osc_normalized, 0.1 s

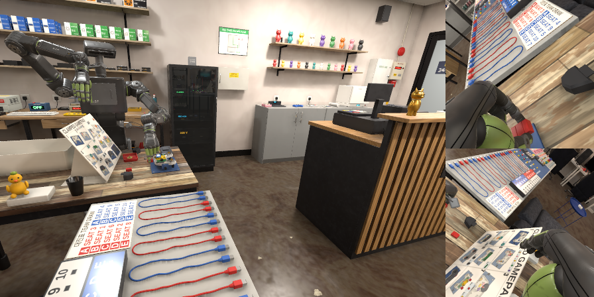R 424 -45 1107, 0 0 -100, 100 0 0, 96, tips 15 -12 123, 21 106 124, 4 106 125, -13 107 122, -28 104 102. L 651 221 813, 1 1 -100, -100 6 0, 6, tips 15 -32 124, 15 -61 125, 7 -45 62, -10 -43 55, -22 -42 51. Base. Camera 1747 138 1244, -86 40 -32, 41 91 4

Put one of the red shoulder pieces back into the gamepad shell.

[0.000, 0.000, 0.000, 0.000, 0.000, 0.000, -1.00, 0.000, 0.000, 0.000, 0.000, 0.000, 0.000, 0.000, 0.000, 0.000, 0.000, 0.000, 0.000, 0.000, 0.000, 0.000, -0.123, 0.034, 0.024, -0.003, 0.000, 0.008, 1.00, 0.000, 0.000, 0.000, 0.000, 0.000, 0.000, 0.000, 0.000, 0.000, 0.000, 0.000, 0.000, 0.000, 0.000, 0.000, 0.000, 0.000, 0.000]
